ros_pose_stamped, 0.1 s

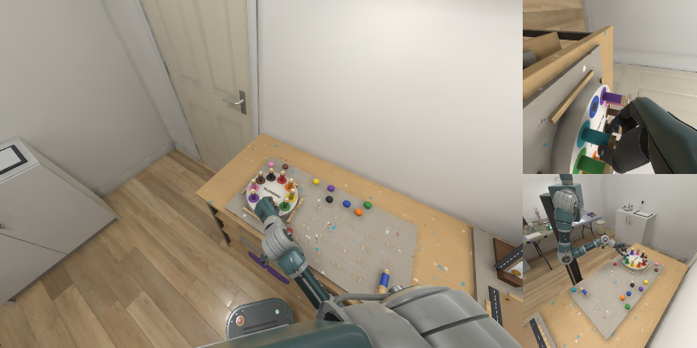R 449 -124 93, 56 -58 -59, 72 70 1, 8, tips 16 31 124, 15 62 125, 7 45 62, -10 43 55, -22 41 51. Base. Camera 126 -17 716, 62 -12 -78, -19 -98 0
pose: {position: {x: 0.4489, y: -0.1242, z: 0.0931}, orientation: {x: 0.350, y: 0.820, z: -0.172, w: 0.418}}
gripper: {position: 0.0079}
thumb: {thumb_x: 0.0156, thumb_y: 0.0306, thumb_z: 0.1239}
index: {index_x: 0.0154, index_y: 0.0620, index_z: 0.1247}
middle: {middle_x: 0.0068, middle_y: 0.0448, middle_z: 0.0624}
ring: {ring_x: -0.0097, ring_y: 0.0434, ring_z: 0.0555}
little: {little_x: -0.0219, little_y: 0.0413, little_z: 0.0507}
base: {forward: 0.0000, left: 0.0000, turn_left: 0.000}

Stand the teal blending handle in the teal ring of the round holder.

pose: {position: {x: 0.4487, y: -0.1241, z: 0.0928}, orientation: {x: 0.350, y: 0.820, z: -0.172, w: 0.418}}
gripper: {position: 0.0071}
thumb: {thumb_x: 0.0150, thumb_y: 0.0300, thumb_z: 0.1239}
index: {index_x: 0.0154, index_y: 0.0621, index_z: 0.1247}
middle: {middle_x: 0.0068, middle_y: 0.0443, middle_z: 0.0626}
ring: {ring_x: -0.0099, ring_y: 0.0428, ring_z: 0.0556}
little: {little_x: -0.0215, little_y: 0.0413, little_z: 0.0508}
